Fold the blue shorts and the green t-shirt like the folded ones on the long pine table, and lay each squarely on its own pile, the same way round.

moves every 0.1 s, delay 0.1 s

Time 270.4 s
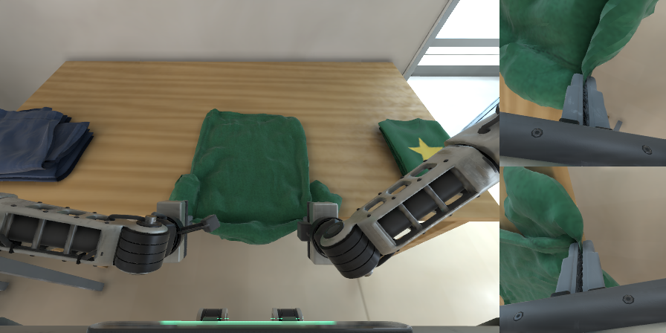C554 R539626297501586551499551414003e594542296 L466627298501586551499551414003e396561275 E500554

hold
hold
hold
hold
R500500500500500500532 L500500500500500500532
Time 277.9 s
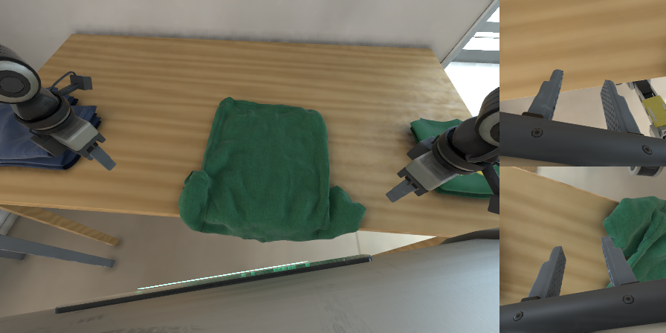C560 R579600293500600500411500454043e632531247 L421600308500600500590500456046e379538249 E490561

hold
hold
hold
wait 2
R496504500500499500500 L501501501502507498500
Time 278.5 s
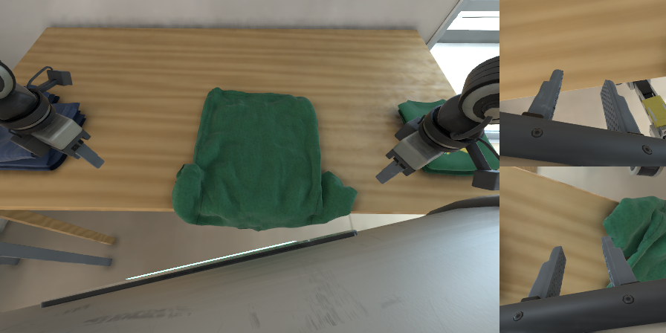C562 R576600296500600500413500451043e632531252 L418600305500600500592500460046e378537245 E488562

R492508500500497500500 L503501501503513497500
R489509499500496500500 L503501501504516496500
R488509499500496500500 L504501501504516496500
R488509499500497500500 L504502500504516496500
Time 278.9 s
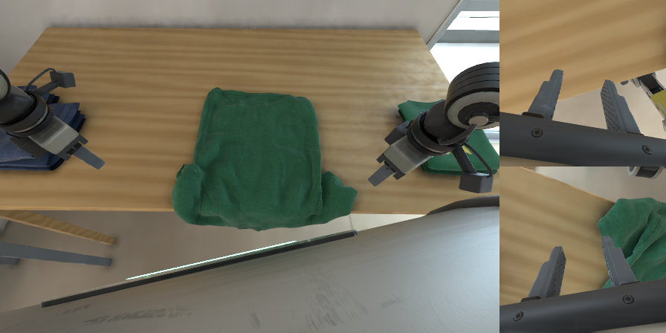C562 R573603296500600500415500447043e631530257 L419600305505600504583498444046e378537243 E488562

R488509499500497500500 L504502500504516496500
R489509499500496500500 L503501501504516496500
R489509499500496501500 L503501501504516496500
R491510500500497501500 L503501501504515496500
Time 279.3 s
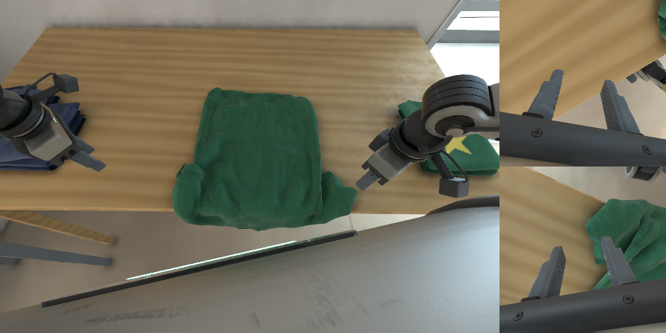C562 R568607296501600500418500442043e629528265 L421601306512599508567498426046e377537240 E488562

R492510500500497500500 L503501500504515496500
R494511500500496500500 L503501500504516496500
R496512499500496500500e496504509 L502500500504515496500
R498515499e497507506 L501500501503511497500e499498496
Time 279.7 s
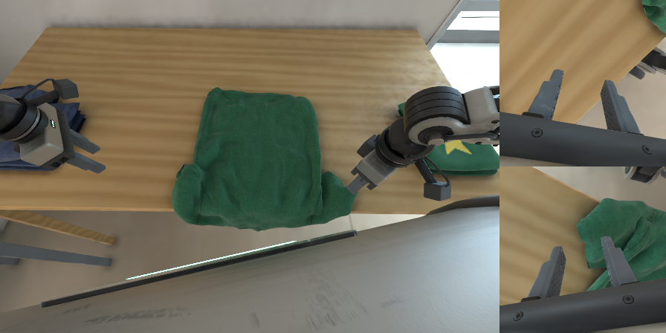C562 R565611296500600500421500438043e627527272 L422601306520597510548499412046e377537238 E488562

R499516500500499500500e498506506 L501500500502506498500
R500519500
R500521501
R500522500
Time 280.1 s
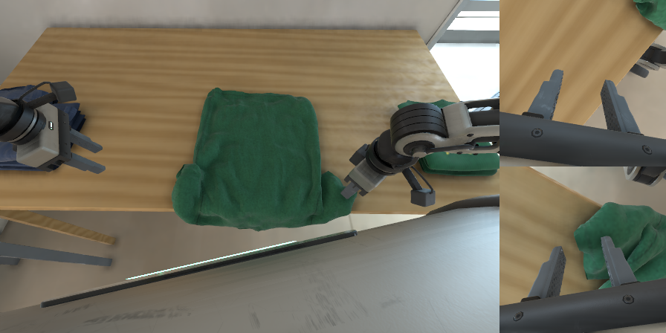C562 R564619296500600500422500437043e626530276 L422601306524597511541500409046e376537237 E488562

R500521500
R500513500
hold
hold
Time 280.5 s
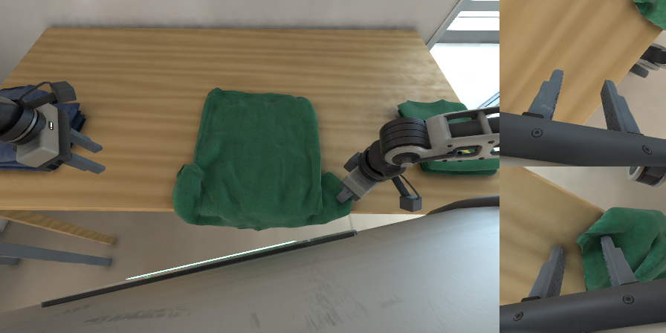C562 R564625296500600500422500437043e624532279 L422601306524597511541500409046e376537237 E488562

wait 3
R500503500501500500491
hold
R501502500
hold
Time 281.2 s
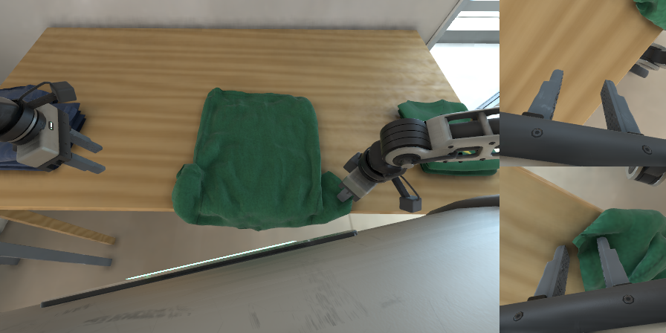C562 R564625296499600500423499437034e624532279 L422601306524597511541500409046e376537237 E488562

R502503501500500499491
hold
hold
hold
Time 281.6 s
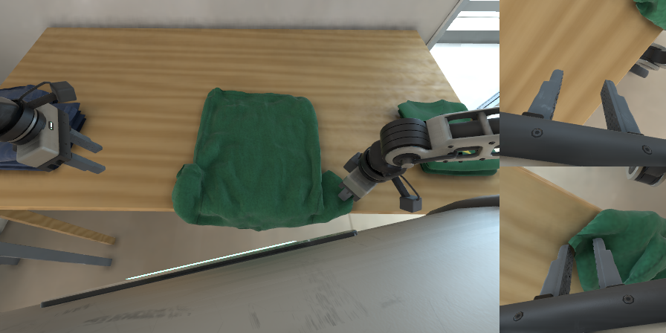C562 R564625296499600500423499437026e624532279 L422601306524597511541500409046e376537237 E488562

R502502500500500499490
hold
hold
hold
R502503501500501499493
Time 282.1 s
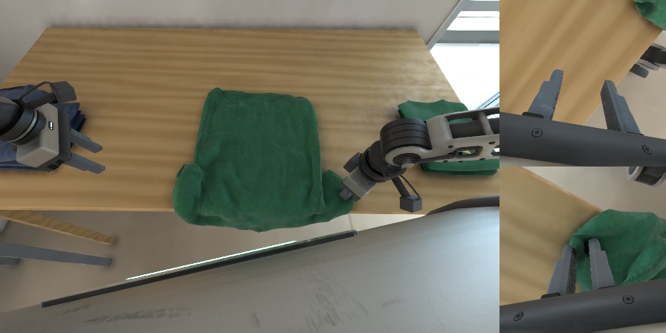C562 R564625296499600500423499437016e624532279 L422601306524597511541500409046e376537237 E488562

hold
hold
hold
R501503500500500500495
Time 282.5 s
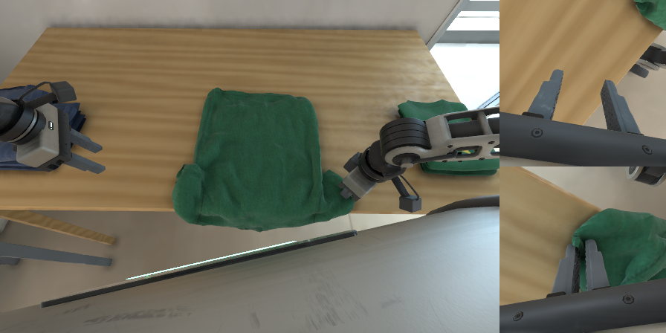C562 R564625296500600500422499437009e624532279 L422601306524597511541500409046e376537237 E488562

hold
hold
R502503501500500499500
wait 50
R496489500500504499500
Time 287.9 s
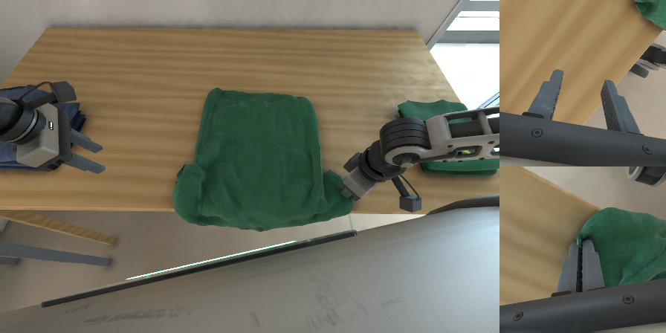C562 R564625296500600500422499437003e624532279 L422601306524597511541500409046e376537237 E488562

R490476500501508499500
R484470500501511499500
R482471499501512498500
R478473498501513497500
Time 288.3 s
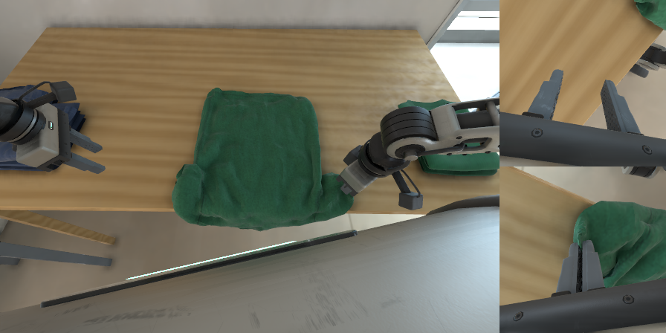C562 R560617296501600500417501445002e623531280 L422601306524597511541500409046e376537237 E488562

R475476497502513496500
R473480497502513495500e472498539
R472484497502514494500e465499543
R471487499502514493500e458499544
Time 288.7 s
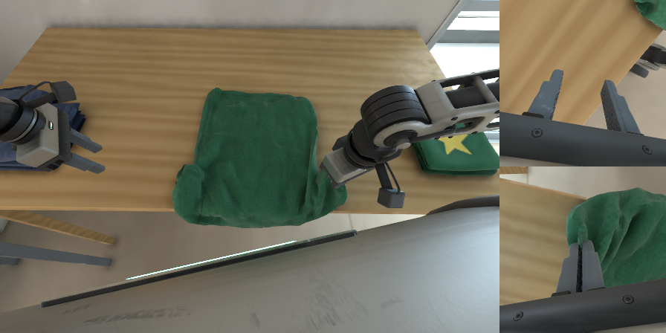C562 R550607295506600502408507462002e616531292 L422601306524597511541500409046e376537237 E488562

R470490499502514492500
R469492500502514491500
R468495500502514490500
R468497500501513490500
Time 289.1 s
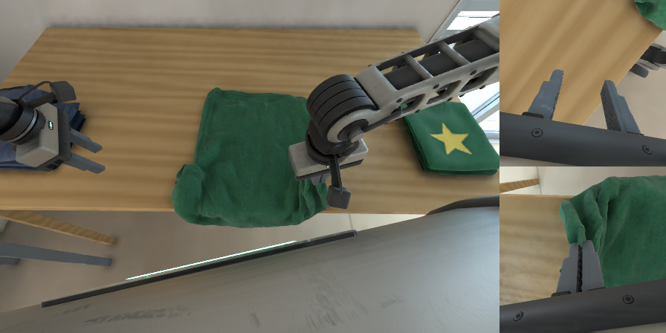C562 R538602294519598503404519481002e595531310 L422601306524597511541500409046e376537237 E488562

R468500500501513490500
R468505500500513489500
R469509500500512489500
R470512500500512489500
